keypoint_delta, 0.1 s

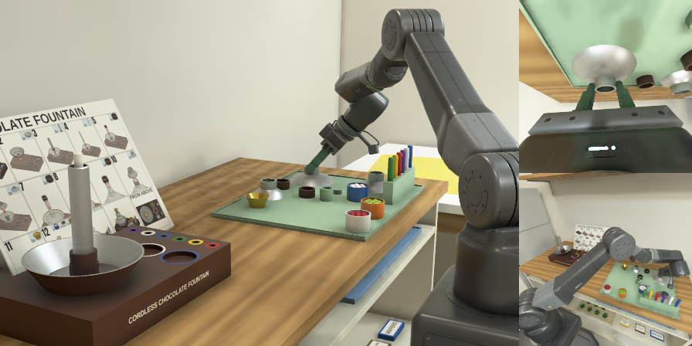R 142 406 1767, -61 77 20, -30 0 -95, 39. Base. Camera 1296, 0 23 97, 100 0 0

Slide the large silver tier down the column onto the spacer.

R498488498499500493503500508 B500500500
